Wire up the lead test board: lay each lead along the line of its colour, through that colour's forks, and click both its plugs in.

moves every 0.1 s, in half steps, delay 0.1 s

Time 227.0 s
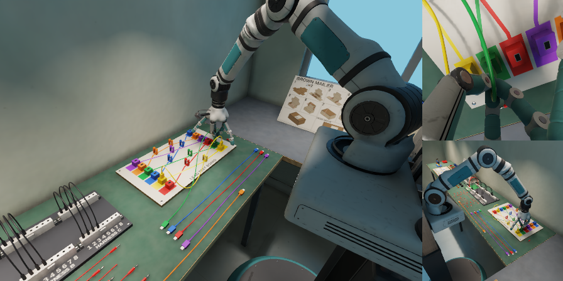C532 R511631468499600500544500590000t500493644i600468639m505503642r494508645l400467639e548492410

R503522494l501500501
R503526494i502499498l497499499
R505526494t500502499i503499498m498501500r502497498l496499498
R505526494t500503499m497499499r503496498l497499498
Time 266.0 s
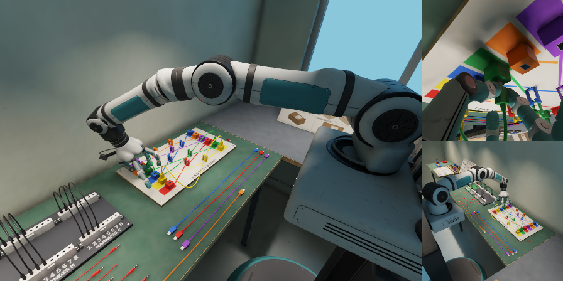C532 R441638409540590517564459564041t500503639i611464630m504526650r467546647l387464628e503535372

hold
R504502500
R504500500
R504500500
R504500500
R504502500
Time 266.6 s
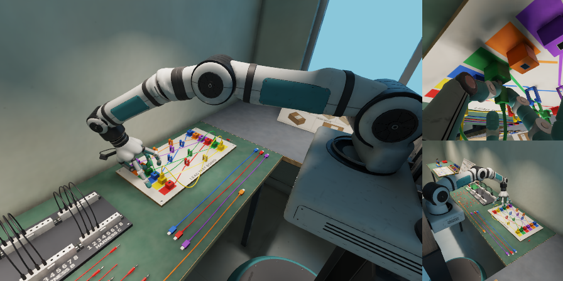C532 R441638409540590517564459565041t500502639i611464630m504526650r467546647l387464628e503535372

hold
R504504500
R504506500
hold
hold
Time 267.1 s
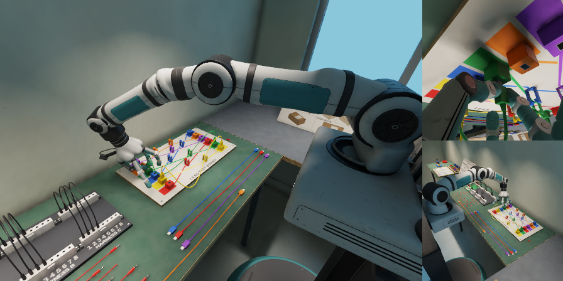C532 R441638409540590517565459565041t500503639i611464630m504526650r467546647l387464629e503535372

hold
R506506499
hold
R504508500
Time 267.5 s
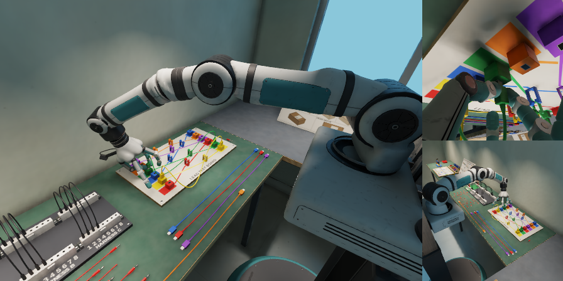C532 R442638409540590517565459565041t500503639i611464630m504526650r467546647l387464629e503535372

R504508500
hold
hold
R504502500
R504496500
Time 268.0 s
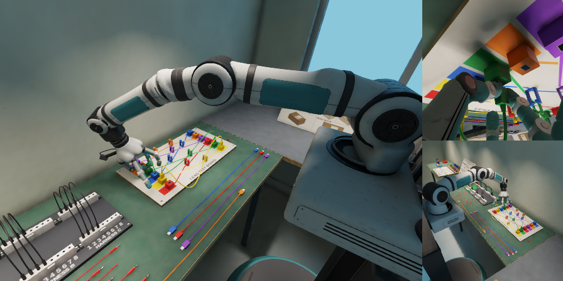C532 R441638409540590517564459564042t500503638i611464630m504526650r467546647l388464629e503535372

R504492500
R502486500
R502482500
R504480500
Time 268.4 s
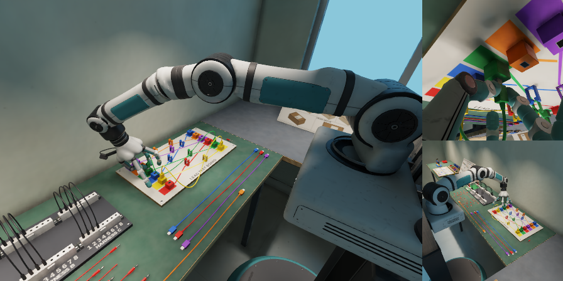C532 R442637409540590517564459565040t500502639i611464630m505525650r467546647l388464629e503533372

R504482500
R502484500
R502496500
R502504500
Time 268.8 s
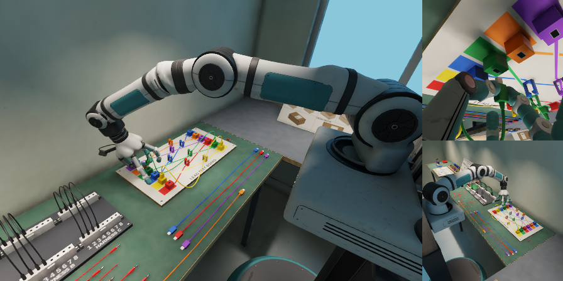C532 R442633409540590517565459565040t500501640i611464630m506525651r467546647l388464629e504530372

R504510500
R504512500
R504508500
hold
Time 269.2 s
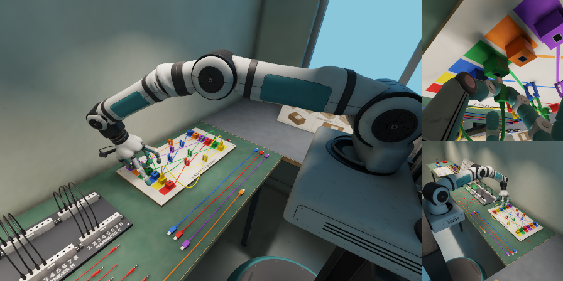C532 R442636409540590516565459565040t500501640i611464630m506525651r467546647l388464629e504532372

R502498500
hold
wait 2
R504500500
R506502501
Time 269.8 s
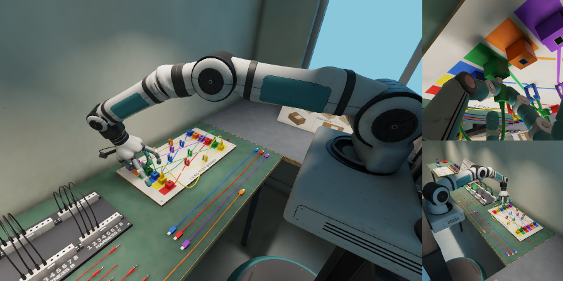C532 R442636409540590517565459565040t500501640i611464630m506525651r467546647l388464629e503533372

R506502501
R504502500
R504502498
R504502498
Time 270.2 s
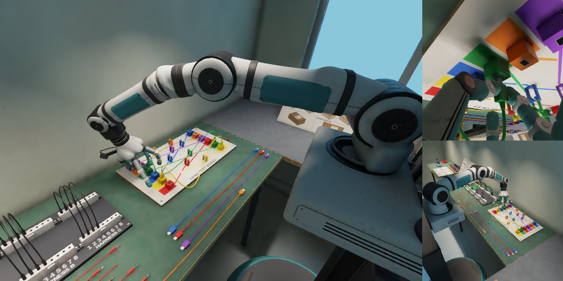C532 R442637409540590517565459565040t500501640i611464630m506525651r467546647l388464629e503533372

R504502500
hold
hold
R502500500500508500500
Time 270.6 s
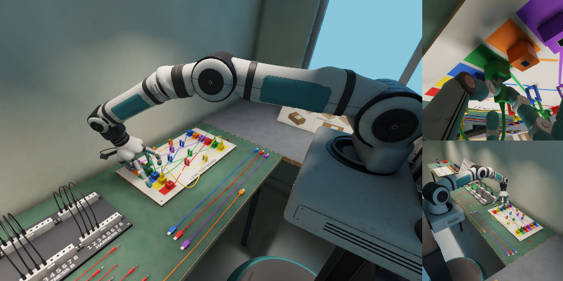C532 R442637409540590517565459565040t500501640i611464630m506525651r467546647l388464629e503533372

R502500502500514500500
R502500502500510500500
R502502502
hold
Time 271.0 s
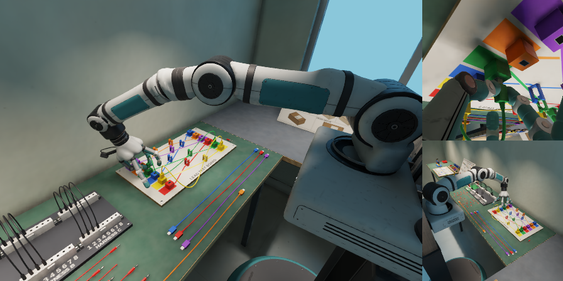C532 R442637409541590514568459560040t500501640i611464630m506525651r467546647l388464629e504536372

R504502500
R504504500
hold
hold
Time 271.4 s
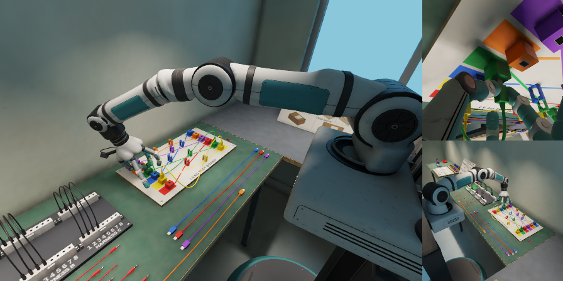C532 R442637409541590514569459560040t500502639i611464630m505525650r467546647l388464629e503536372

hold
R504506500
hold
R506508501
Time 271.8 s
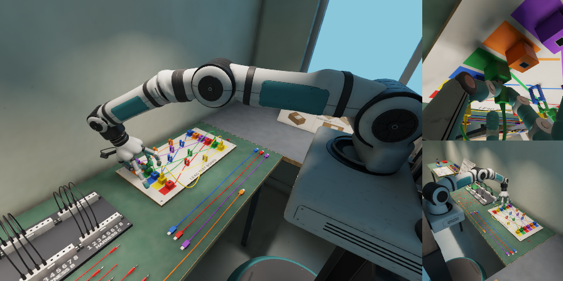C532 R442638409541590514569459560041t500502639i611464630m505525650r467546647l388464629e503537372

R506508501
R506508501
hold
hold
R506508501498498500500
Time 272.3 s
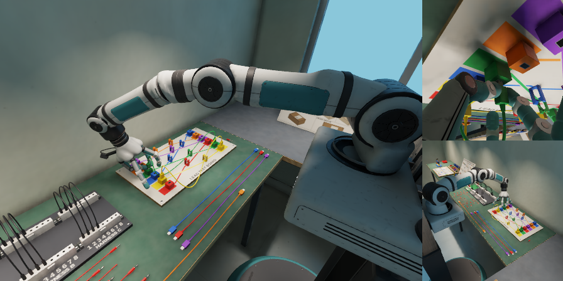C532 R442638409541590514569459560041t500503638i611464630m505526650r467546647l388464629e503537372

R506508501498496500500
hold
R506510501
hold
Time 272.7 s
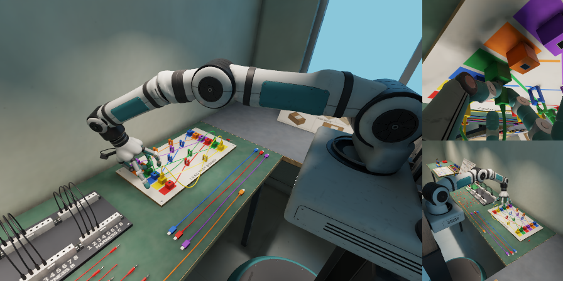C532 R442638409541590515567459561042t500503638i611464630m504526650r467546647l388464629e503537372

R504510500
hold
R504508500
hold
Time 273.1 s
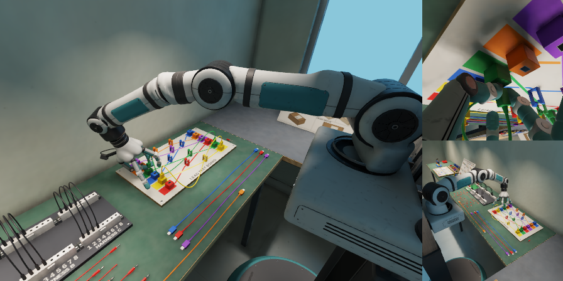C532 R441639409541590515567459561043t500505637i611464630m505527650r467546647l388464629e503538372

hold
R504504498
hold
R502502498
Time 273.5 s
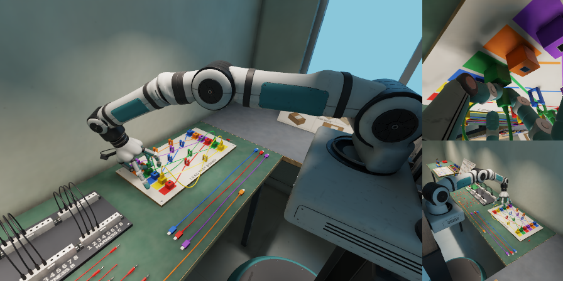C532 R441639409541590515567459561043t500505637i611464630m505527651r467546647l388464629e503538372

hold
hold
R504500498
R502498500
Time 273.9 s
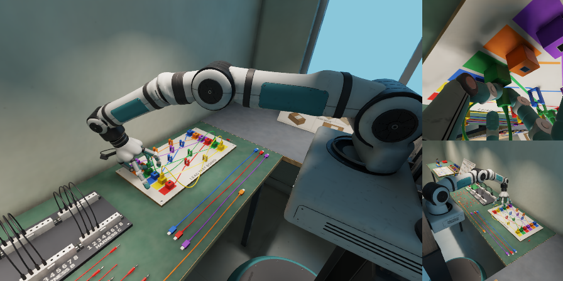C532 R441639409542590515567459561043t500505637i611464630m505527651r467546647l388464629e503538372

hold
R502498500500498502500
hold
R502500500
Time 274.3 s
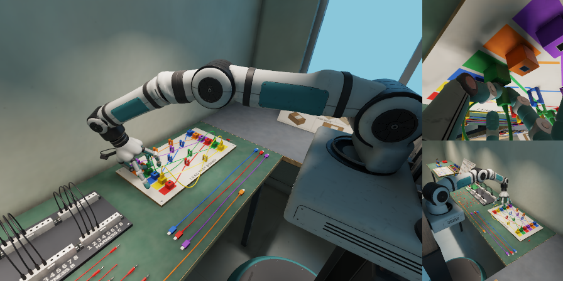C532 R441639409541590515567459562042t500504638i611464630m505526651r467546647l388464629e503538372

R502500500t500490507m502497499l500499500
Rt500481512m507504500
Rt500475514m509503500
Rt500473512m509503500l501501500
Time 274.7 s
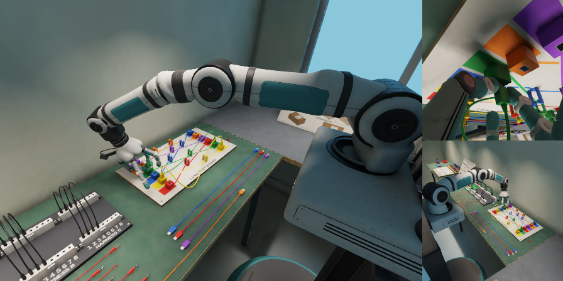C532 R441638409541590515567459562042t500498642i611464630m509527650r467546647l388463629e503537372

Rt500471512m506507500
Rt500472510m501506500
Rt500475509
Rt500479507m498501500l497499498
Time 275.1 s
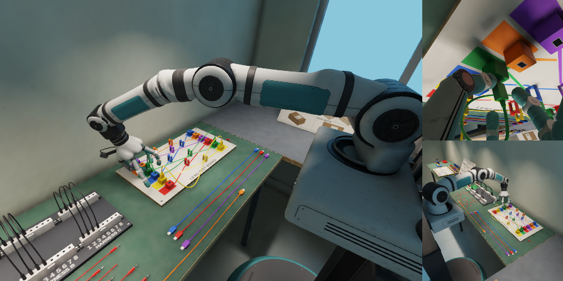C532 R441637409541590515567459562053t500490646i611464630m515534651r467546647l392465632e503537372

Rt500503499m502499499
Rt500521492m504499499l497499498
Rt500522491m504499498
Rt500512495m505499498
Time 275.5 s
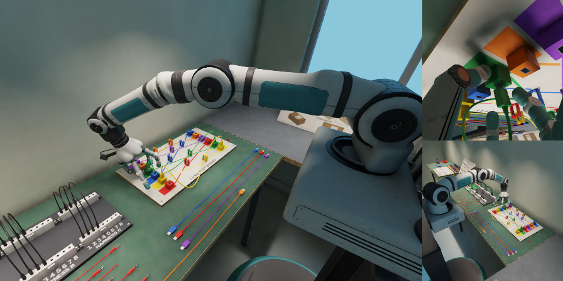C532 R441639409541590515567459562054t500488648i611464630m517533650r467546647l388464629e503537372

Rt500502500
Rt500493500r507490500
Rt500490500r506492502
Rt500490500r506492502
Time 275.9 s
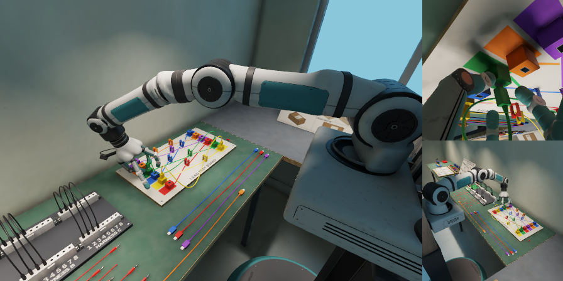C532 R441639409541590515567459562050t500490645i611464630m521532648r469542647l388464629e503537372

Rt500488500m501500499r506492501
Rt500493501r507490500
Rm502500499r507490499
Rr507490499
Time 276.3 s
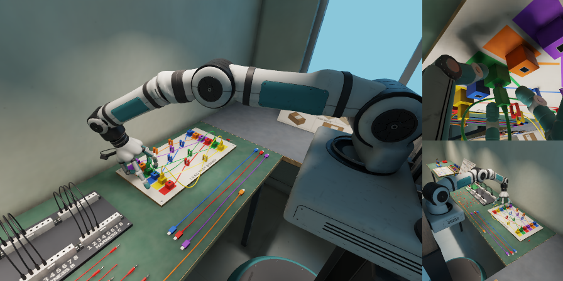C532 R441639409541590515567459562050t500478646i611464630m521532647r477532648l388464629e503537372

Rr505493499
hold
Rr502498499
hold
hold
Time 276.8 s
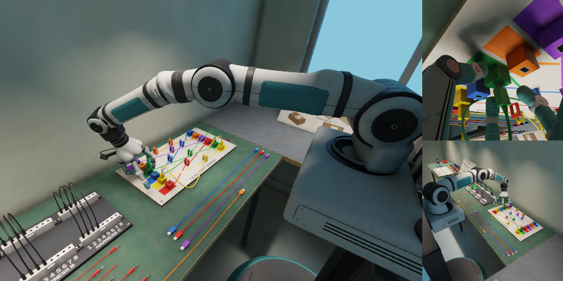C532 R441639409541590515567459562044t500478646i611464630m523532647r483523647l388464629e503537372

R504490500500500502500
R506484503497502506500
R508476505494502515500
R511472507491502525500
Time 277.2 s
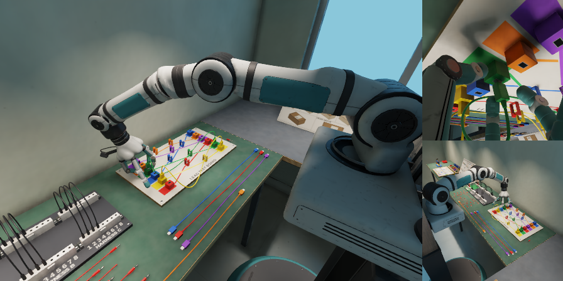C532 R441637409538592514569462562044t500478646i611464630m523532647r483523647l388464629e504533373

R513470509489502531500
R513472509489502533500
R513478509489502531500
R513482507489502529500
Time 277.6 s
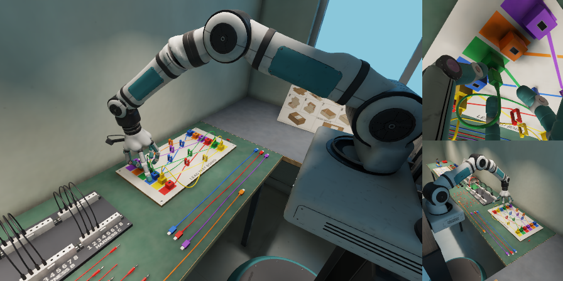C532 R443631411516599506576484563044t500478646i611464630m523532647r483523647l388464629e509512376

R509488507492502523500
R508492505494502517500
hold
hold
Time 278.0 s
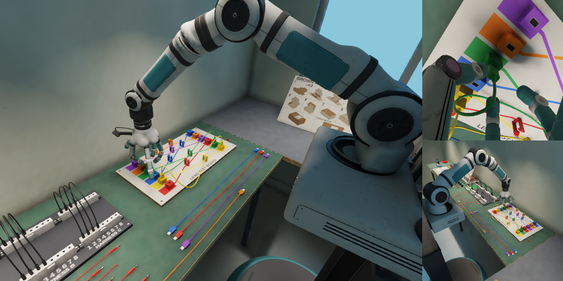C532 R444630412500600500578499562044t500478646i611464630m523532647r483523647l388464629e515501379

R502498500
hold
Rt500510500m494491500r506492500
Rt500512500m495492502r506492501
Rm494492502r506492501
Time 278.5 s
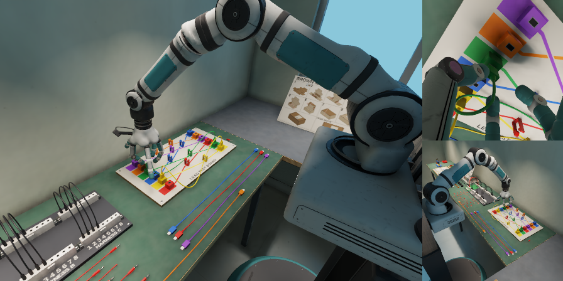C532 R444630412500600500578499562035t500482647i611464630m520528647r486520647l388464629e515501379

Rt500505500m494492501r506492500
Rm494492501r506492500
Rm494492500r506492499
Rm494492500
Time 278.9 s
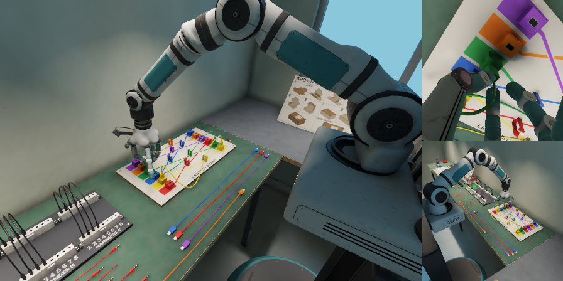C532 R444630412500600500578499562016t500490647i611464630m514519649r492511648l388464629e515501379

Rm493491499
Rm493491497
Rm495493497
hold
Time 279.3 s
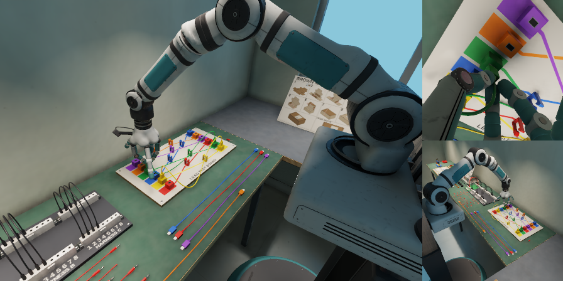C532 R444630412500600500578499562005t500490647i611464630m508510649r495506647l388464629e515501379

hold
R502500500
R504504500
R504506500
R504506500
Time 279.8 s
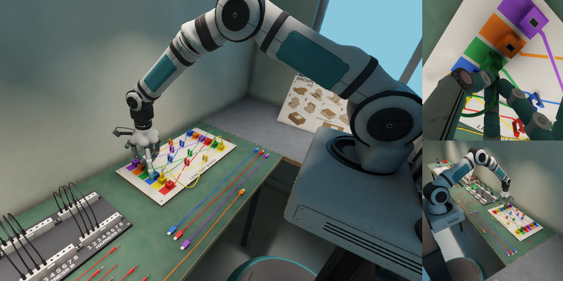C532 R444630412500600500578499562004t500490647i611464630m507509648r494506647l388464629e515501379

R504506500500500502500
R504508500m497497498
Rt500499500m495495497r500500499
R504508498m494493496
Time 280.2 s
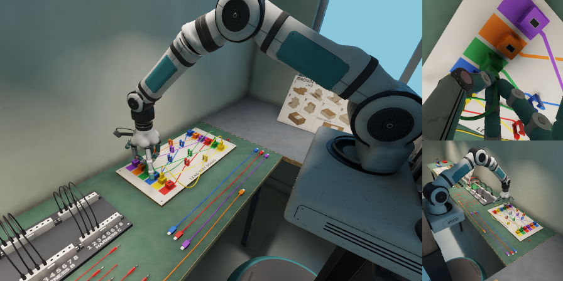C532 R444631412499600500578500563003t500490647i611464630m507508648r495506647l388464629e515502379

Rt500498500m492492495
Rm491491494
Rt500501500m490492493
hold
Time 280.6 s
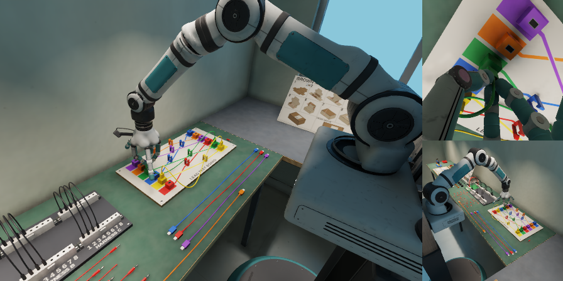C532 R444631412499600501578500562003t500488647i611464630m506506647r494506646l388464629e515502379

hold
R508508497t500502500m499500499
R511508495t500504499m498501499
R509510495t500504499m497500498
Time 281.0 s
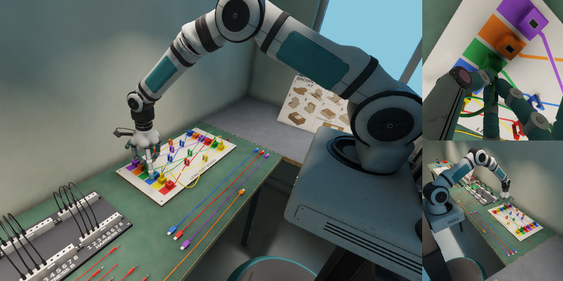C532 R444631412499600501578500563004t500489647i611464630m506507647r493506647l388464629e515502379

R508512497t500503499m495499497r502500500
R508514497m494496496
R508516497t500499501m493493496r502500500
hold
